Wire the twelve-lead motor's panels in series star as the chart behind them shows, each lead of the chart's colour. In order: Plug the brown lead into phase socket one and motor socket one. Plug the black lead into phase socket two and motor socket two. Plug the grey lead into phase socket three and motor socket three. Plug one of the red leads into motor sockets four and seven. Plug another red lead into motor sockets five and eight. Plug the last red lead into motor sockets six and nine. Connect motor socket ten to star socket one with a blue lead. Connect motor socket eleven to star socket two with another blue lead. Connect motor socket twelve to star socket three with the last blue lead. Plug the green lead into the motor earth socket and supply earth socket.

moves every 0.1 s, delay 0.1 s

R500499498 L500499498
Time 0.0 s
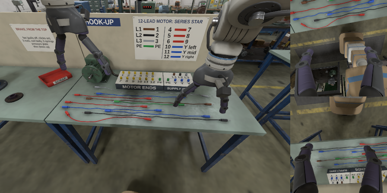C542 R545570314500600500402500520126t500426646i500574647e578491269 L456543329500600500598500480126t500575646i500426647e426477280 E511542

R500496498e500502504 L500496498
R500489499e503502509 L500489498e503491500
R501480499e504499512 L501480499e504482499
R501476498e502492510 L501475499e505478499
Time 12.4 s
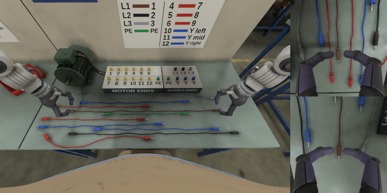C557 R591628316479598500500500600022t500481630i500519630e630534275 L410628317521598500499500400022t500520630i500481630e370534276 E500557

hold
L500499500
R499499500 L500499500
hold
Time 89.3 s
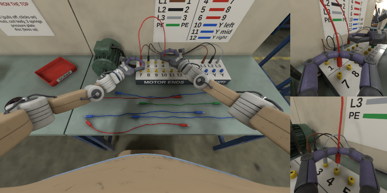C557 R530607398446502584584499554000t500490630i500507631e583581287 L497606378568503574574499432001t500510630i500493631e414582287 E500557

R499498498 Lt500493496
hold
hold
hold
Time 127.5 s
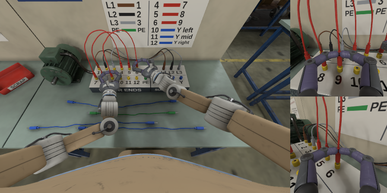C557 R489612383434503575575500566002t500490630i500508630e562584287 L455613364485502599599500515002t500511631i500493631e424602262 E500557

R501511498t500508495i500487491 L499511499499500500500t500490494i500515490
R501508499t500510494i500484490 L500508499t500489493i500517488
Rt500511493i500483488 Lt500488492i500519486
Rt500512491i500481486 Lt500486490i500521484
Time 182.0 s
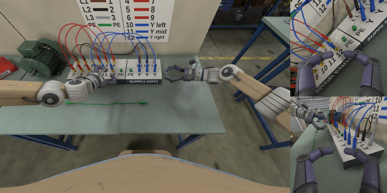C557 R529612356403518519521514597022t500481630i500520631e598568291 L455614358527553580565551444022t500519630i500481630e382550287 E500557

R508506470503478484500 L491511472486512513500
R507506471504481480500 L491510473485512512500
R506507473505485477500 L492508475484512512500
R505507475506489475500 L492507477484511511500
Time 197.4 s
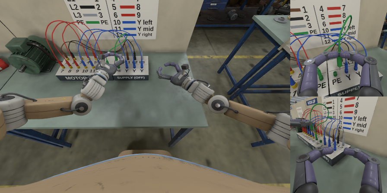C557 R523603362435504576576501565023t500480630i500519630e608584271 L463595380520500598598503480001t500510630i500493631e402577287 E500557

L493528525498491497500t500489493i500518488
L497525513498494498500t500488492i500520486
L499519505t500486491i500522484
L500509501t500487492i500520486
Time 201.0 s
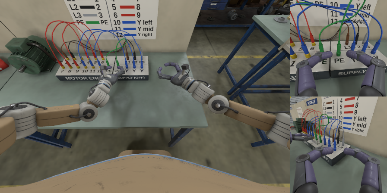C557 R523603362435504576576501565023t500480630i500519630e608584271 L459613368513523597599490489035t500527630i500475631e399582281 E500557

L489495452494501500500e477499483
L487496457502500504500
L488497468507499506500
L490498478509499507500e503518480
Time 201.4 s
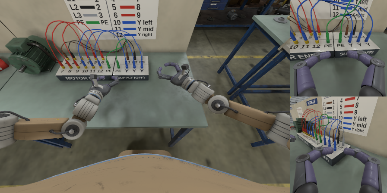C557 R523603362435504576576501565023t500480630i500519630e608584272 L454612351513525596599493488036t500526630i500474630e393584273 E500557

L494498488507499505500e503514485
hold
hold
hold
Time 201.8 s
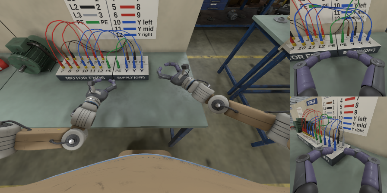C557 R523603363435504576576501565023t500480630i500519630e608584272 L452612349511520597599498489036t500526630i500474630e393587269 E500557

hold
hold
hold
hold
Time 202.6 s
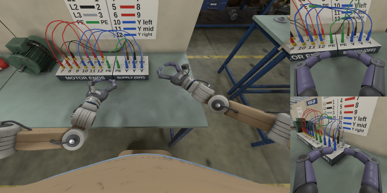C557 R523603362435504576576501565023t500480630i500519630e608584272 L452612349511520597599498489036t500526630i500474630e393587269 E500557

done
